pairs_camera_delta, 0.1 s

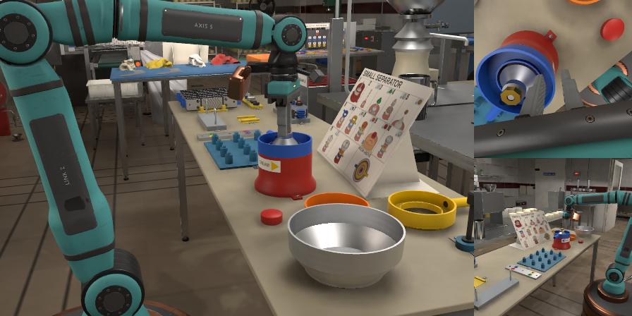R 114 -68 1138, 3 95 30, -38 29 -88, 24. Camera 445, -3 -95 -30

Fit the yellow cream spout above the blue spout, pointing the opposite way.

position x=+45 y=+1 z=-39 rotation rx=+0.2 ry=+6.3 rz=+2.1 grip=+4
